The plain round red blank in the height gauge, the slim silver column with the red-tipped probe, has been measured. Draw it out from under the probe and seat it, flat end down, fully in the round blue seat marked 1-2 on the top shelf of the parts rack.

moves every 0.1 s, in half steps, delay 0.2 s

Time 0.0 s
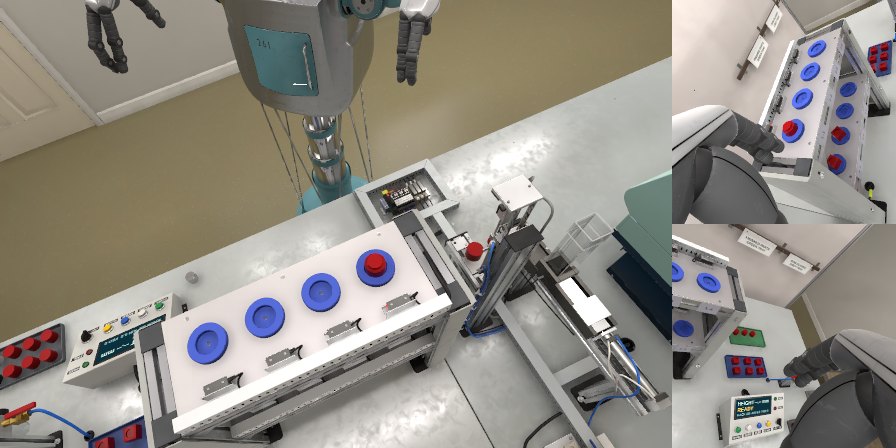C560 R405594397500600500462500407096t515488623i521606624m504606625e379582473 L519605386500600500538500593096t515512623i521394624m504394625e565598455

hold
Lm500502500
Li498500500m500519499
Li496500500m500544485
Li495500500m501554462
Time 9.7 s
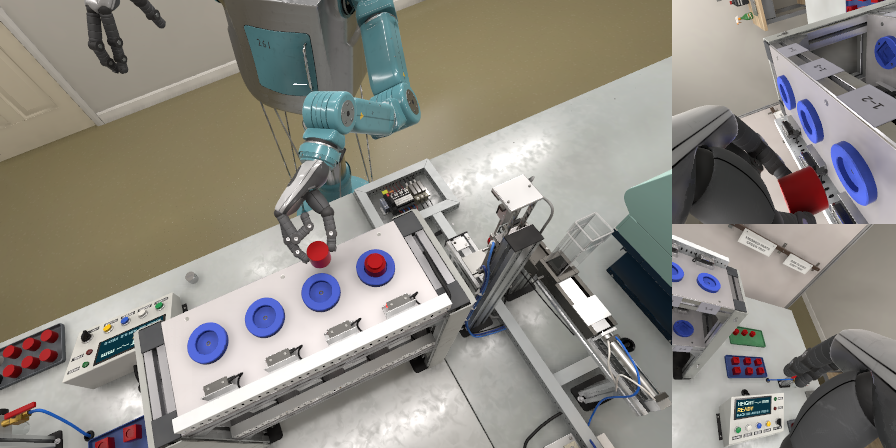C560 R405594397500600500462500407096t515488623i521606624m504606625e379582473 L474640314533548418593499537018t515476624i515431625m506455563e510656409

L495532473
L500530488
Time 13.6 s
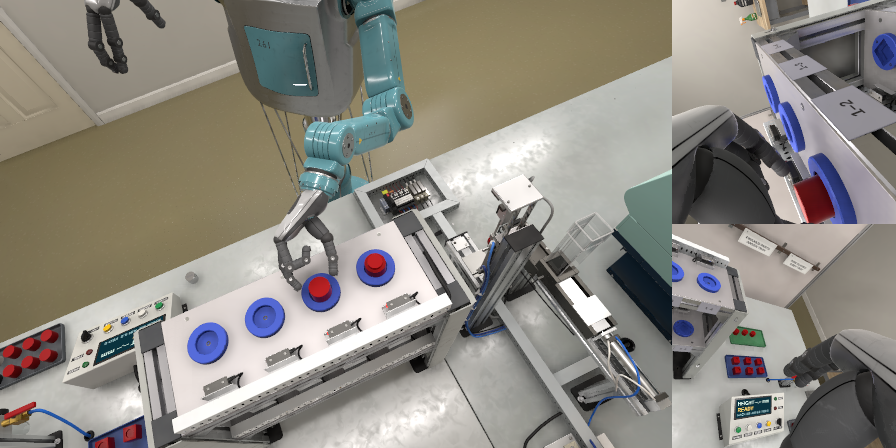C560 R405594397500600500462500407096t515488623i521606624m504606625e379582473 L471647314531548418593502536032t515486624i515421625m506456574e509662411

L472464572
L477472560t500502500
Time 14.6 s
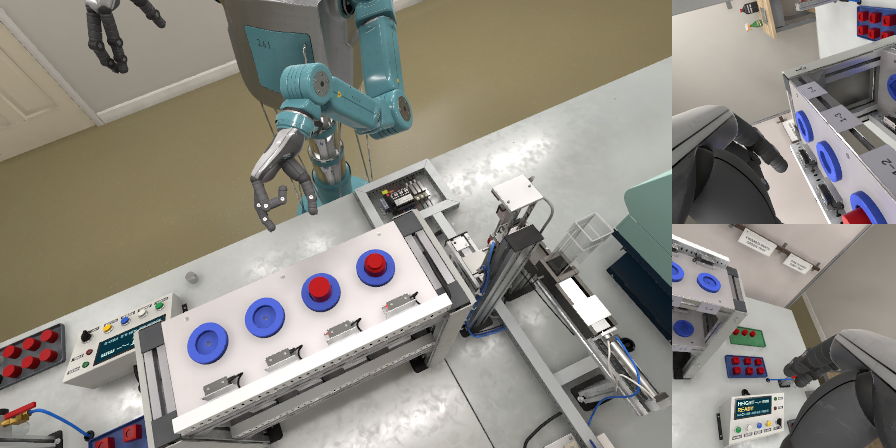C560 R405594397500600500462500407096t515488623i521606624m504606625e379582473 L463637333531548418593502536039t515490624i515416625m506456574e508664412

hold
hold
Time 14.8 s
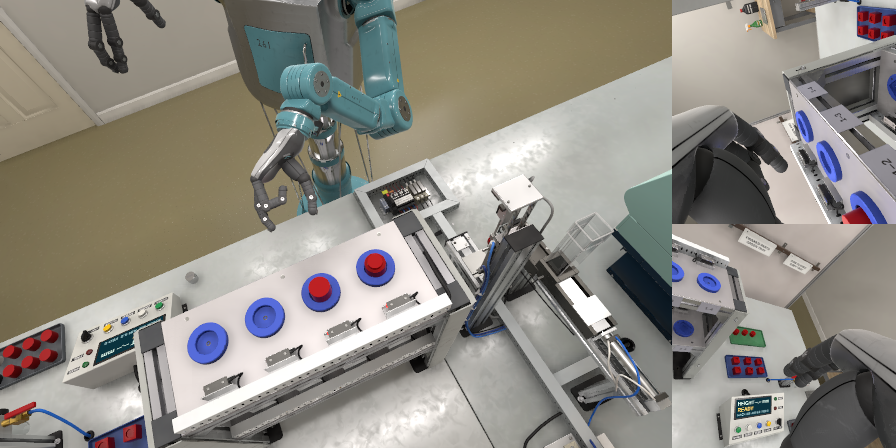C560 R405594397500600500462500407096t515488623i521606624m504606625e379582473 L463637333531548418593502536039t515490624i515416625m506456574e508664412

hold
hold
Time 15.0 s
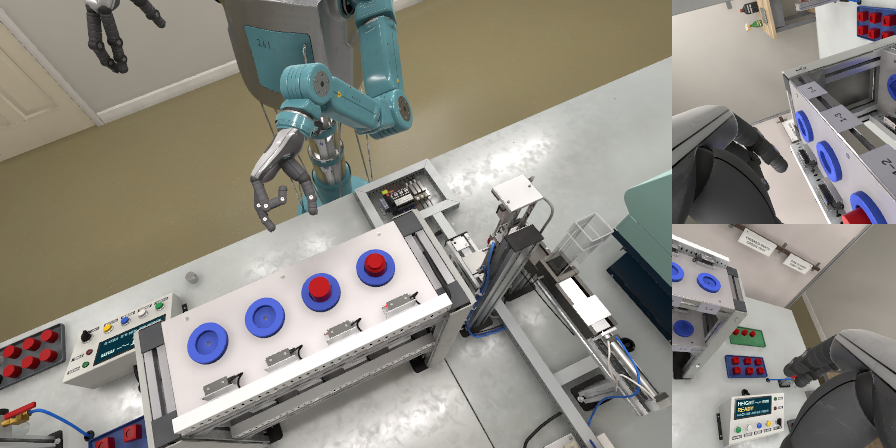C560 R405594397500600500462500407096t515488623i521606624m504606625e379582473 L463637333531548418593502536039t515490624i515416625m506456574e508664412

hold
hold
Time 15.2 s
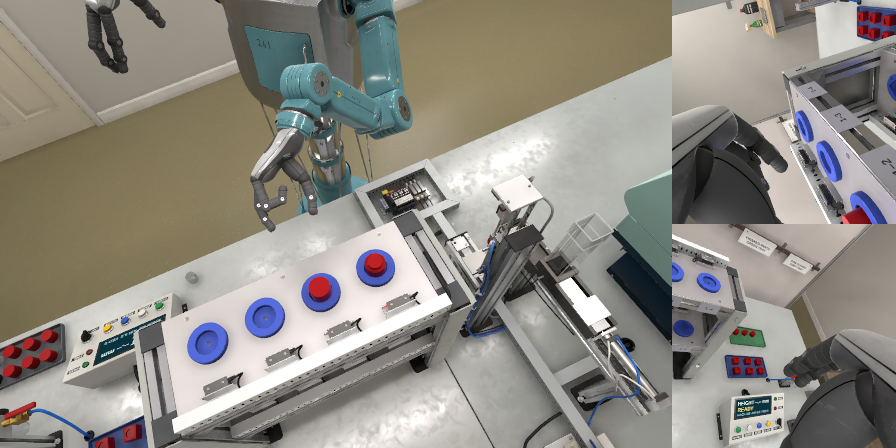C560 R405594397500600500462500407096t515488623i521606624m504606625e379582473 L463637333531548418593502536039t515490624i515416625m506456574e508664412

done
